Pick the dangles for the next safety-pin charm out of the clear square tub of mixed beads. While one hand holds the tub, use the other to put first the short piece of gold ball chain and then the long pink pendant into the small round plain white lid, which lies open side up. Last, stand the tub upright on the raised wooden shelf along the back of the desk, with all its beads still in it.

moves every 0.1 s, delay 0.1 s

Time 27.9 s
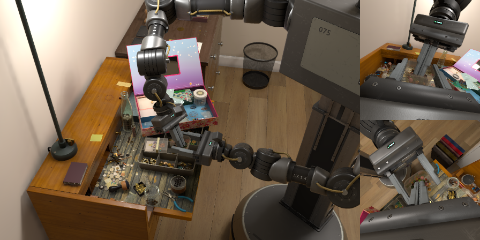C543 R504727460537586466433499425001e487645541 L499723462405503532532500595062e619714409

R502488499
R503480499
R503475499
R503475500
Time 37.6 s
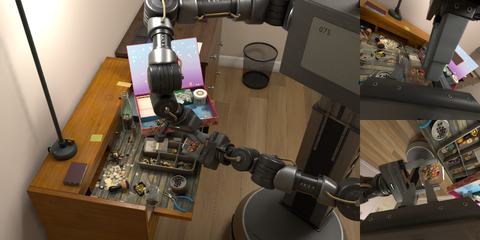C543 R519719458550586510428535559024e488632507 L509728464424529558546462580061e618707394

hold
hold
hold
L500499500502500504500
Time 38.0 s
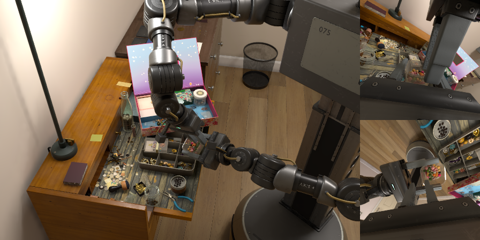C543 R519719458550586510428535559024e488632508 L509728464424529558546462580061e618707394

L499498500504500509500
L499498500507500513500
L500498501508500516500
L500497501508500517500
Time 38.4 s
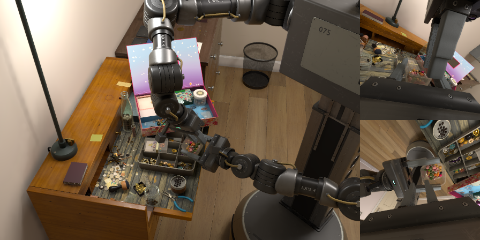C543 R519719458550586510428535559024e488632508 L509727464421510560553464577061e622712398

L500497501508500516500
L499497500507500513500
L500498500505500510500
L500499500503500505500
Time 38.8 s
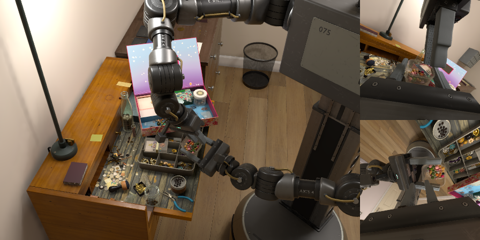C543 R519719458550586510428535559024e488632508 L509726464421490560560467573061e623715403

hold
L500501499498500496500
L501502499495500491500
R501502500500499500500 L501501500493500487500
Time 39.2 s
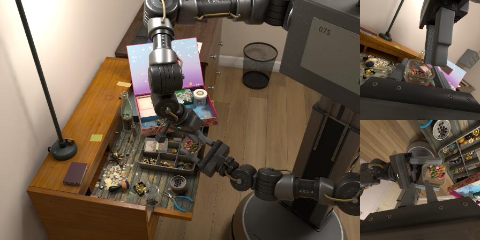C543 R519719458550586510428535559024e488632508 L509726464420494560559467574061e623715402

R502504500500497501500 L501502500492500484500
R503506500500496502500 L501503500492500483500e494491487
R504508501500495503500 L501502499492500484500
R505510502 L501501500493500487500
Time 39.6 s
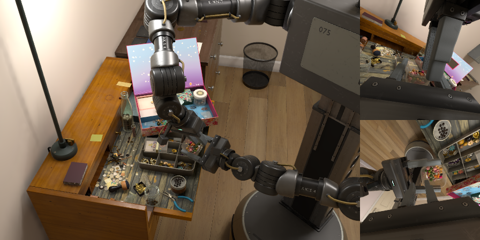C543 R520722458547587513424533555024e488633505 L509727464422520559550463578061e621711397

R505510502 L501501500495500490500
R504509502
R503506501 L500500500499500499500
R502504500 L500500500
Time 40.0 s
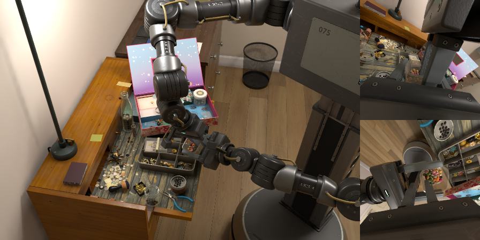C543 R522726459547587513423533554024e488636505 L509728464424529558547462580061e618708395

R502502500
hold
hold
R503502499501500501500
R505504498502501501500
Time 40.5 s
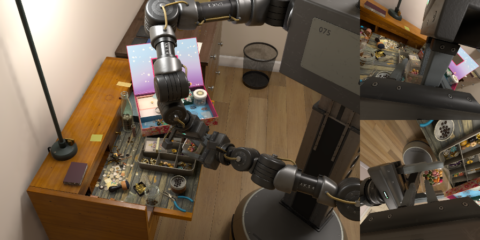C543 R522726459547588513423533554025e488636505 L509728464424529558547463580061e618708395

R505505498
R505504499
R504504501500500500500
R504504501
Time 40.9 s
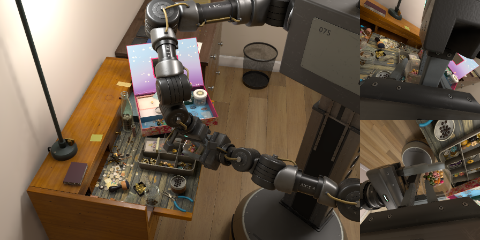C543 R523728458545588515423531556025e489637503 L510728464424529558547463580061e619708395

R503503501
hold
hold
R501503502501500500500
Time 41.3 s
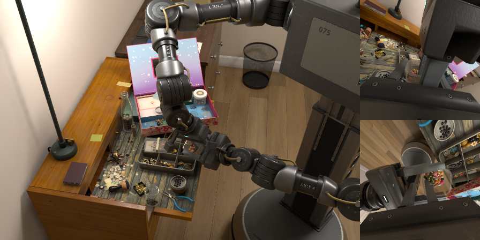C543 R523728458545588515422530555025e489637503 L510728464424530558547463580061e619708395

R500503503501501501500
R499504503502501502500
R498504504502500502500
R498504504502500502500
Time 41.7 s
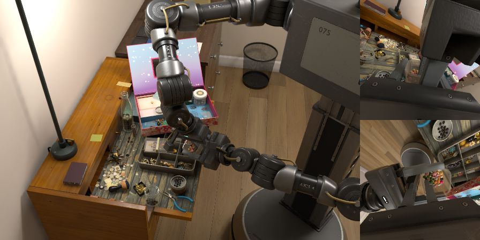C543 R522729459543589516422527556024e489637502 L510729464424530558547463580061e618708395

R498504504
R497504505502501502500
R496504505
R497503505502500501500
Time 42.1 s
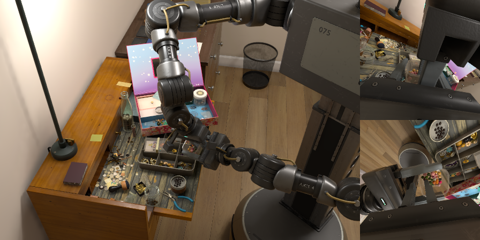C543 R521729459541590517422525557023e489637502 L509729464424529558546463580061e618708395

R498503504
R498503504501500501500
hold
hold
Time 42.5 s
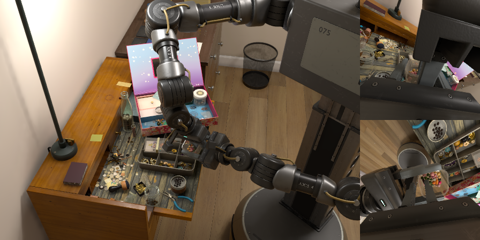C543 R521729459540590518421524557023e489637502 L509728465424529558547463580061e618708396

R501500501500500500500
R502498499500500499500
R502496498498499497500
R502495499496497496500
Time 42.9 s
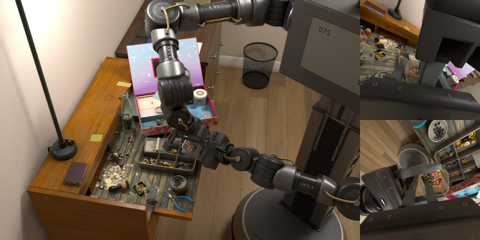C543 R521729459541590517422525557024e489636502 L509728464424529558547463580061e618708395

R502495500495495495500
R503496501495495495500
R502498500497497497500
R502499500499498499500
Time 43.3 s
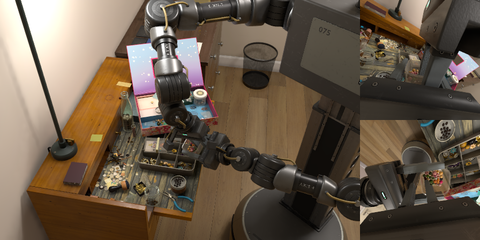C543 R522727459546588514420534550025e488636505 L509728464424529558547463580061e618708395

hold
hold
hold
R502503500502503501500
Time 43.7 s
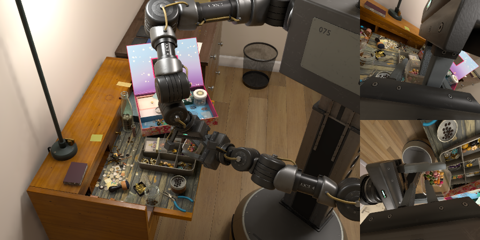C543 R522727459546588514420535548025e489636505 L509728464424529558547462580061e618708395

R503506500504506502500
R503507500504506503500
R502508502504505503500
R500508503503503502500
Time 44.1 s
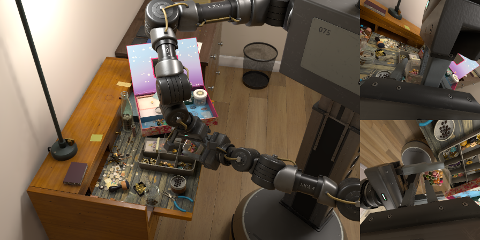C543 R523728459544589515422529555024e489637503 L510729464424530558547463580061e619708395

R497508502502502502500
R496508502
R495508502
R496507503
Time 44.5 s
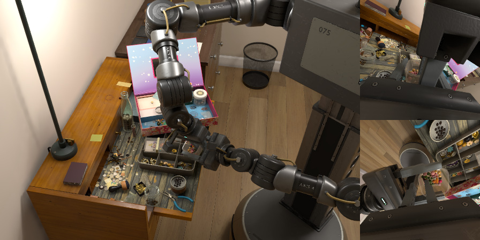C543 R521730459542589516423526558024e489638502 L509729464424530557546463581061e618708395

R498506504
R500505506501500501500
R501505506
R502505504500499501500
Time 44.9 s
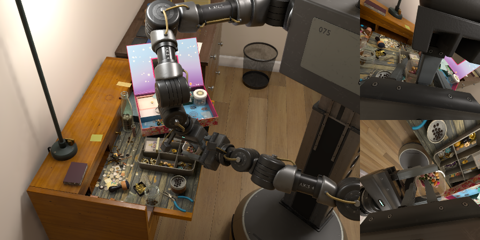C543 R520730460542589517422525558024e489638502 L510729464424530558547463580061e618708395

hold
hold
hold
R500498500500501499500
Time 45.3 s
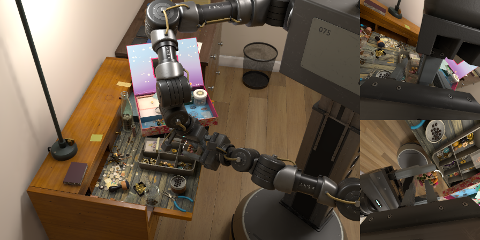C543 R520730460540590518422524557024e489637502 L510729464424530558547463580061e618708395

R499493499498501497500 L498494499500500500500
R501492498493501494500 L499498498496500497500
R502493497488500491500e494500526 L500502499491500494500
R503495498486500489500 L501504500488500493500
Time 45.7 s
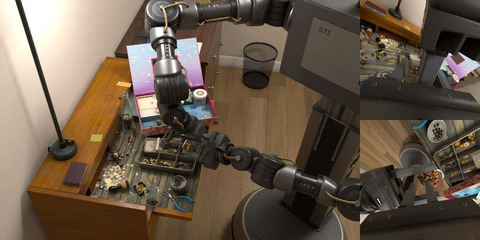C543 R520728460544589514423530557024e488637506 L509728463425532557546464581061e617707394

R503496498485499489500 L502505499488500492500
R503497498485499490500 L502505498487500491500
R503497499486499492500 L502503497487500492500
R502499499490499495500 L501502498491500495500
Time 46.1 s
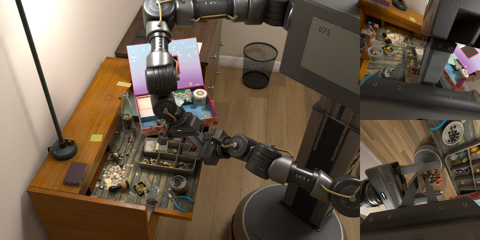C543 R521726459557582496429553546024e486640518 L510730463429551550542474587061e611700392

R502500499495500497500 L501501499496500497500
R502500499
R502500499 L501500499
hold
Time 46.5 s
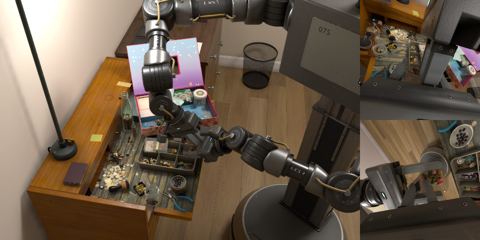C543 R522726458562578488431560541024e486642523 L510730462432558545541479589061e607697392

L500500500
hold
hold
R501500501501501500508
R502500502502502500500
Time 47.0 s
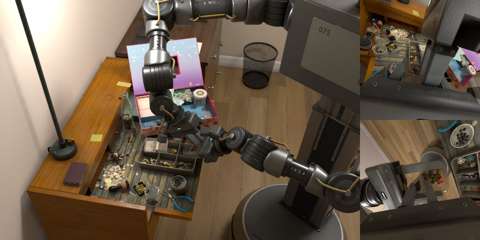C543 R522726458562578488431560541024e486642523 L510730462432558545541479589061e607697392

R504502503502502500500
R504503502502502501500
R503504501
R502504501
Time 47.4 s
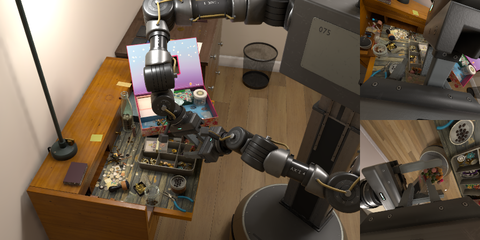C543 R523726459561579489432559544033e486642524 L510730463432558545541479589061e608697392

R501504501501500500500
R500503502501500501500
R500503502
R500504501501500502500
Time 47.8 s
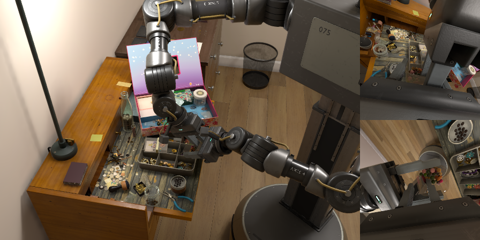C543 R523728460560580489432557545032e486643524 L510730462432558545541479589061e608697393

R501505501
R502503500501499501500
hold
R501501500
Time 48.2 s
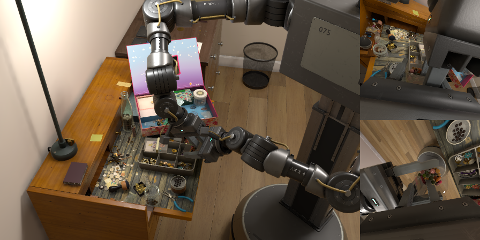C543 R523729460558581491430555546032e486643522 L510731462432558545541479589061e608697393

hold
hold
R499502499
R498503497
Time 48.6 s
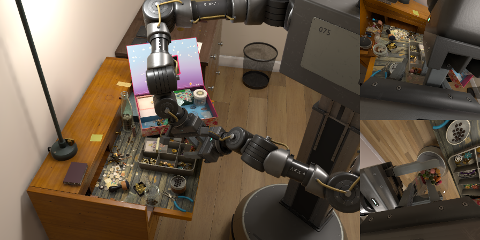C543 R523729460558581491430555546032e486643522 L510731462432558545541480589061e608697393

R497503495 L500499500500500500500
R496504494 L501498501
R496504493
R497504494
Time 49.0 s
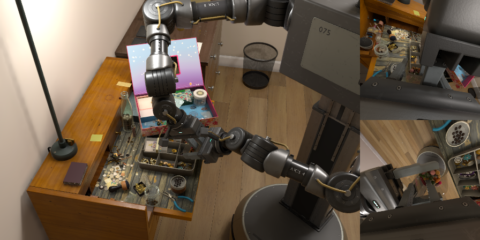C543 R522730458559581492430555546032e486644520 L510731462432558544541480589061e608697393

R498503498
R499502502500500502500
R500502505
R501502506
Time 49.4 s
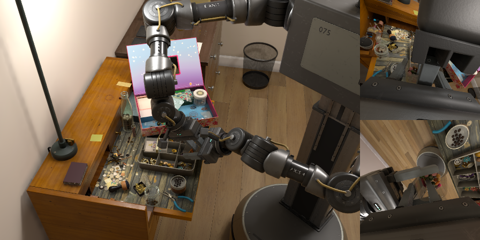C543 R521731458558581492430555546032e486644519 L510731462432558545541480589061e608697393

R501502507500500501500
R501502506501500501500
R501502505501500501500
R501502503501500501500
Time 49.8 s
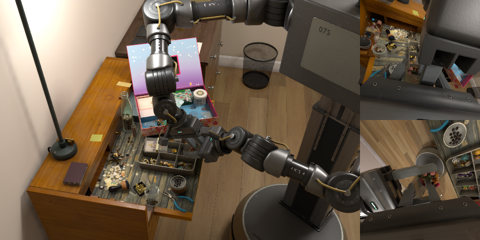C543 R522731460557582492429554546032e486643521 L510731463432558545541479589061e608697393

R501502502501500501500
hold
hold
R500503501501500501500
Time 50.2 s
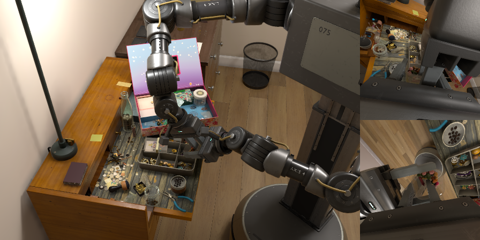C543 R522731460555583492428552546032e486643522 L510731463432558545541479589061e608697393

R499504501502499502500
R498504501502499503500
R497504500502500503500
R497505498
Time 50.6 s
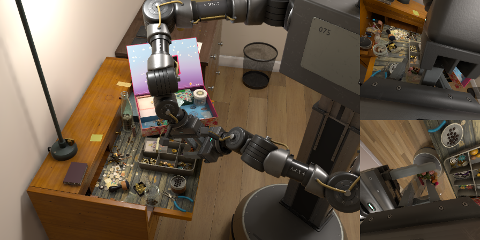C543 R521731460553585494426550546031e486642520 L510731462432558545541480589061e608697393

R497504497
R497503496
R498503496
hold
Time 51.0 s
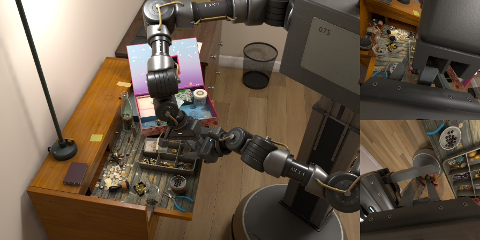C543 R520732459552585495426549547032e486643518 L510731462432558545541480589061e607697393

hold
R500501499499500500500
hold
hold
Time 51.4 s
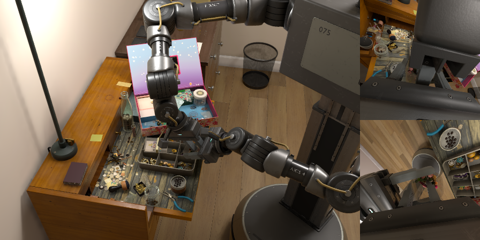C543 R520732458552585495426549547032e486643518 L510731462432558544541480589061e608697392

R501500501499500499500
R502499504
R503498506499501498500
R503498506499501497500
